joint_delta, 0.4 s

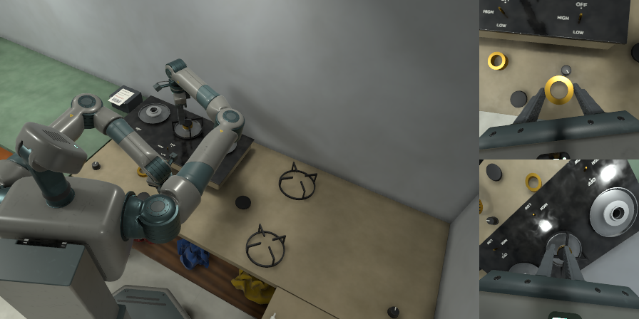R joints 88 25 -80 74 -94 98 121, 724 -165 1033, 0 1 -100, 95 30 0, 22. L joints 92 -14 -104 113 -110 85 -60, 390 -186 928, 30 -5 -95, -18 -98 0, 72. Torso joints 739. Base. Camera -449 -463 2116, 66 2 -75, 7 -100 4

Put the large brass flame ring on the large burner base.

R480663536701546502651525 L551611538461554472343490 B500500500
